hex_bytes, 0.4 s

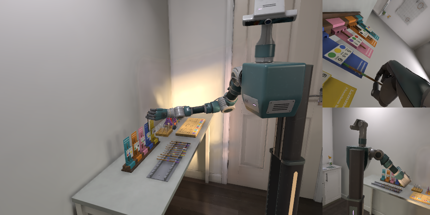R -120 391 1258, -94 -3 35, -35 -9 -93, 0, tips 17 36 106, 19 53 108, 7 43 70, -10 41 62, -22 39 57. Base. Camera 625, -1 26 97, 100 5 0

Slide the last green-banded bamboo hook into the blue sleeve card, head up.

9107E7803800800800FE9800800800800800800800800800800800800800800800800800800
